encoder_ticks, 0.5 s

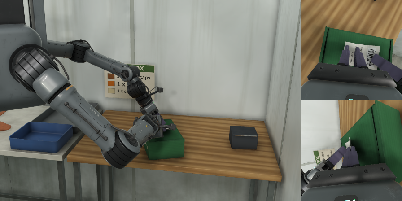R joints 38 29 -64 89 -9 -24 -55, 616 2 114, 69 56 -46, -16 -51 -85, 0. L joints 77 25 -99 81 -43 -28 -63, 650 73 117, 55 -18 -82, -31 -95 0, 19. Torso joints 516. Base. Camera -148 -1301 766, 45 83 -32, 88 -47 1
2479,2377,1318,3065,1941,1773,1422,0,2928,2335,927,2968,1557,1726,1330,19,516,0,0,2048

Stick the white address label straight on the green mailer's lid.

2477,2380,1319,3069,1941,1772,1422,14,2915,2326,919,2953,1574,1724,1320,19,516,0,0,2048
